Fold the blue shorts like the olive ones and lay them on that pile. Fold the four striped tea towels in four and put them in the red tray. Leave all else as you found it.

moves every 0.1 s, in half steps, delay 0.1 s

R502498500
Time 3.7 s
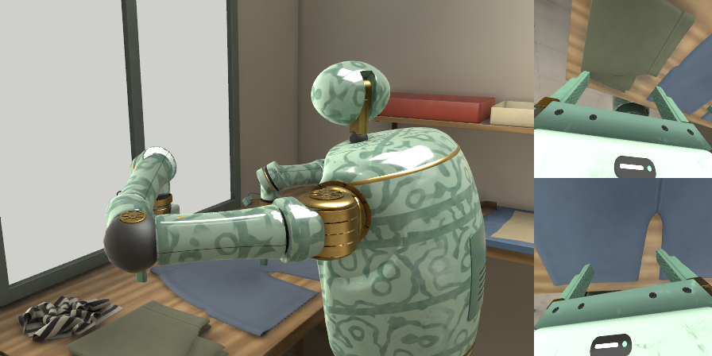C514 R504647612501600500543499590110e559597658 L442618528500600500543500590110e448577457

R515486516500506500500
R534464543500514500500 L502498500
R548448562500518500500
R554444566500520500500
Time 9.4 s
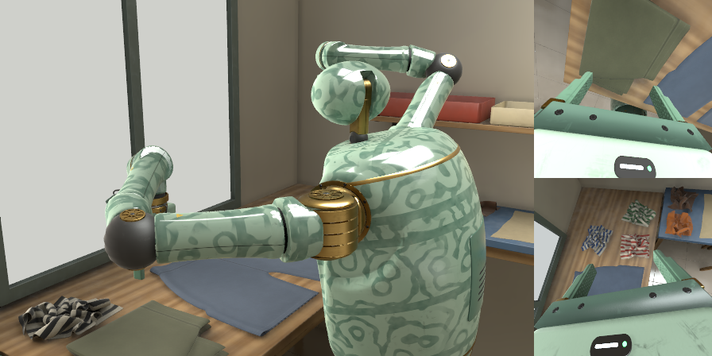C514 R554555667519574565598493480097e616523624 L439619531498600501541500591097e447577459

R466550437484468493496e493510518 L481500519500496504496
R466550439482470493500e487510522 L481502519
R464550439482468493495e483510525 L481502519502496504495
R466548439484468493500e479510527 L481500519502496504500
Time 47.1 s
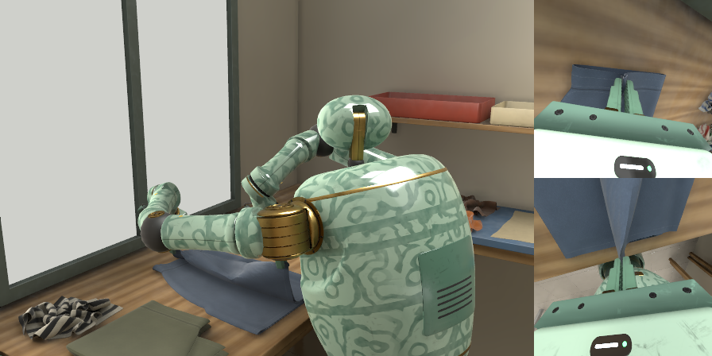C514 R509641581525597501554485583003e539570635 L430657655503589545560463571007e439609559

R519498525 L521498527 B496514502
R519498527500502500500 L523498531 B495515502
R521498527 L523498531 B495516502
R521498527 L523498529502502500500 B495516502
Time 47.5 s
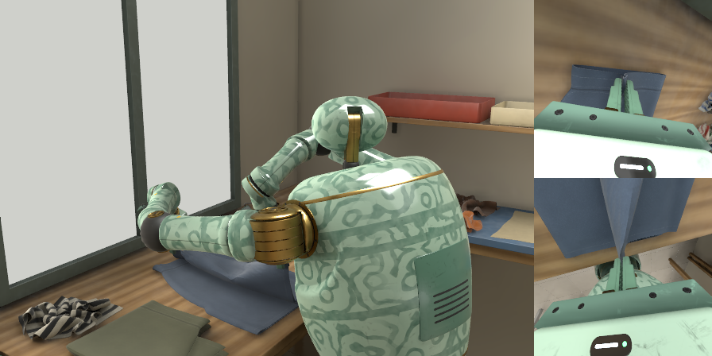C514 R509641581525597501554486583003e539569635 L430658655503589545560463571007e439609559

R521498529 L523498531 B495516502
R521500529e523506531 L523500531 B495516502
R523500529 L523496531 B495516502
R521500529502502498500 L521498531 B495516502
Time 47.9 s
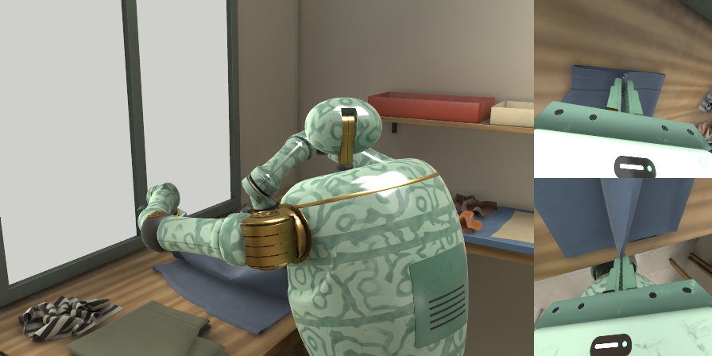C514 R509641581524597501554486583003e539569635 L430657655504589545560462570007e439609558

R519496527 L521496529e527490533 B495515502
R519498525 L521498527500500502500e529490531 B495515502
R519500525500500500500 L521498527e529492531 B496514502
R517500521 L519498525 B496513502
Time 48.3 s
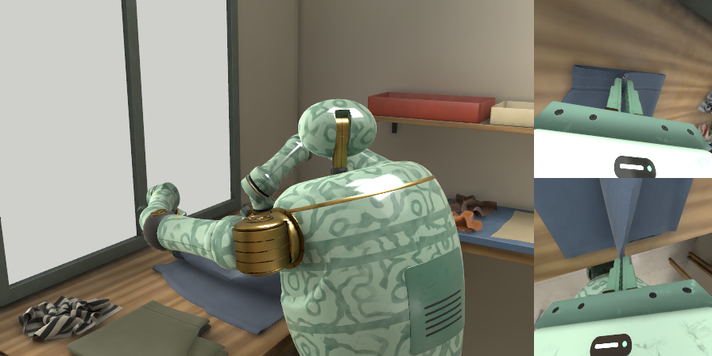C514 R509641581525597501554485583003e539569634 L430657655503589545560462570007e441608559

R517498521 L517498523 B496512502
R517498517 L515498519500502500500 B497511501
R513498516500502500500 L513498518 B497510501
R511500516 L511500516 B497508501
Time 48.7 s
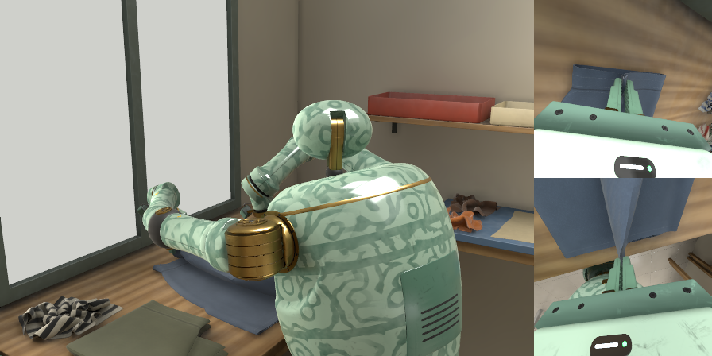C514 R509641580525597502553485583003e540569633 L430657655503589545560462570007e443607559

R508498512 L510498512 B498506501
R508498506 L508496508 B499505501
R504500506 L506498508 B499504500
R502500502
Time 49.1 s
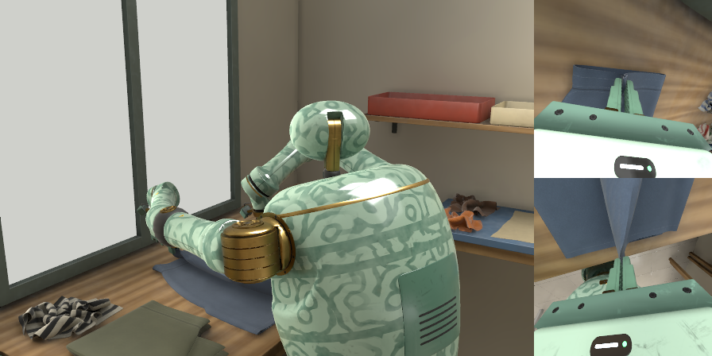C514 R509641580525597501554485583003e541569633 L430657655503589545560462570007e446606560

hold
hold
hold
hold
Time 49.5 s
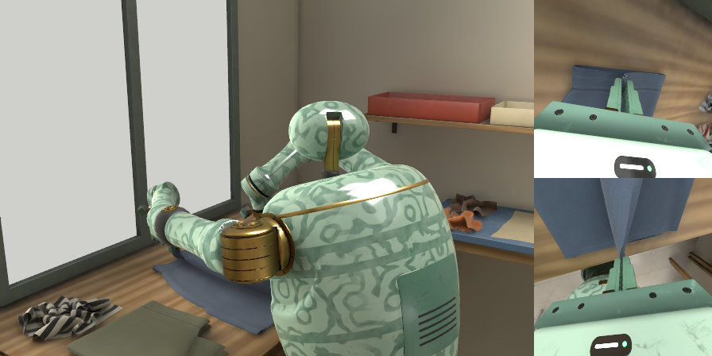C514 R509641580525597501554485583003e541569633 L430657655503589545560462570007e447606560

R491516484506498498500 L498502494502500498500
R481532471510498496500 L494508490504502496500
R473538463512498496500 L490512486506502494500
R475538463512498496500 L492510488506502492500
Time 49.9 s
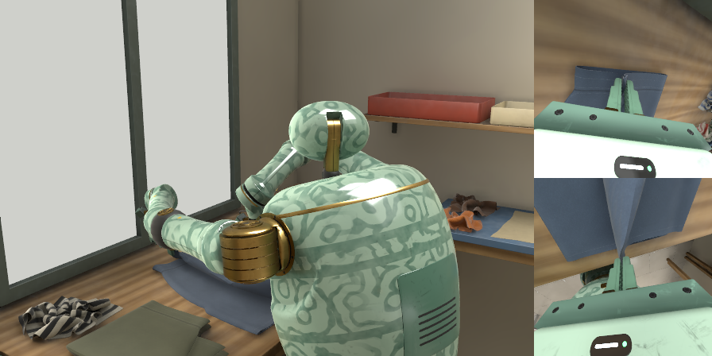C514 R506646577527596506553480583003e535570629 L429659654505588546560460569007e445607558

R477538463514498496500 L492508488506502492500
R477538463514496496500 L492510488506502494500
R475538463512496496500 L492510486506500494500
R475538463512498496500 L492510488506502494500
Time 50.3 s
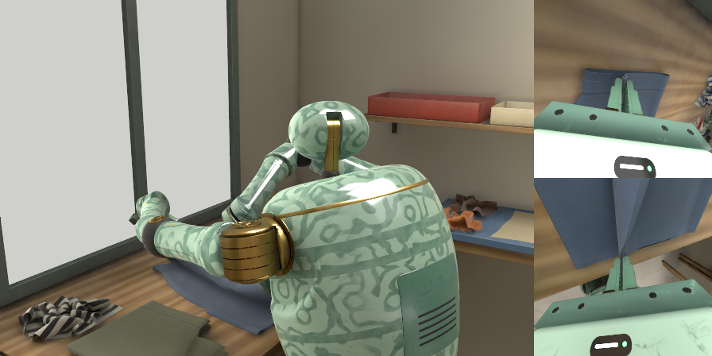C514 R501654569531594516550470581003e523573616 L427661652511586550559454567006e440610554

R477536463512498498500e458536443 L492510488504502494500
R479534467512498498500e464550455 L492510488504502494500
R485522479e479538475
R496508490502498500500 L500502498502500498500
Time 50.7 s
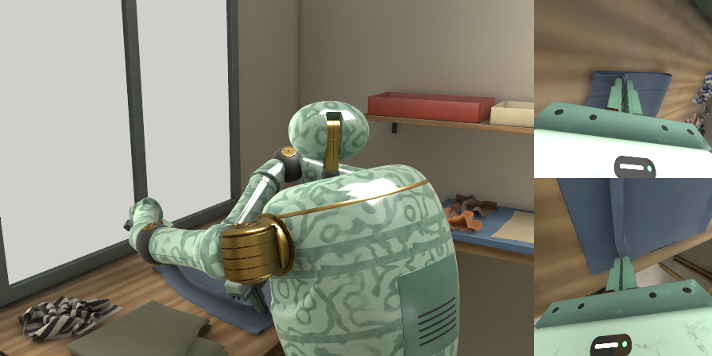C514 R496662562534591524548462579003e514581605 L425663649515584553557449564006e437613551

hold
R502498500
R500498500
hold
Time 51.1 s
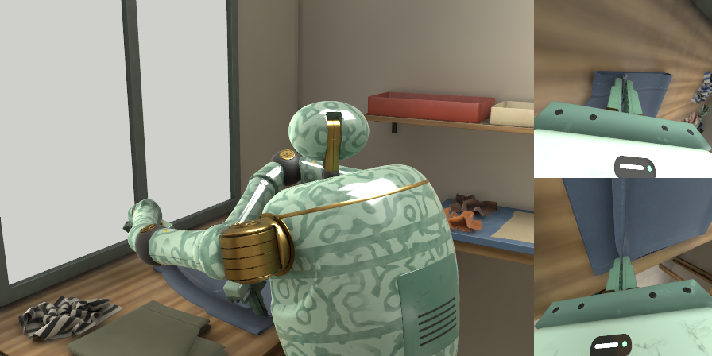C514 R496662561533591524547462579003e513582604 L425664649516583553557449564006e437614550

hold
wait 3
R496506490e494520494 L498500496
R489514480e490538490 L496500492
R485518477e490546490 L496502492
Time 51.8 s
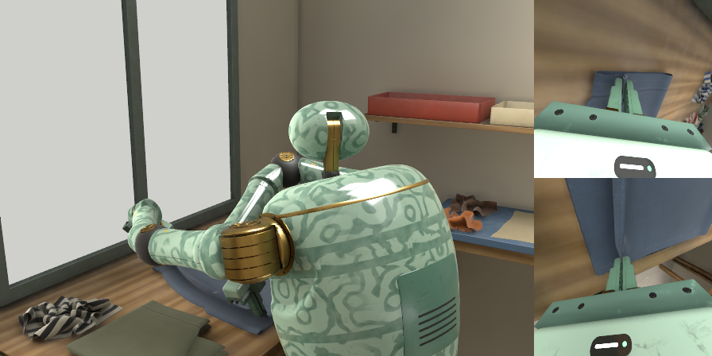C514 R495663560533591524547462579003e513584603 L425664649516583553557449564006e437614550

R487518478e492556494 L496502492
R492510486e496542498
hold
hold
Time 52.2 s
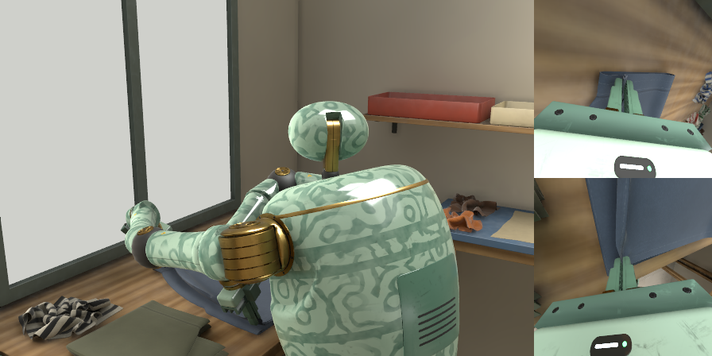C514 R492666557533591524547461579003e511594602 L424664648516583553557449564006e436615549

hold
hold
R502496498500500500516 L500494498500500500513
R502492496500500500534e500504500 L498488496500500500533
R500490496e500506500 L498484494
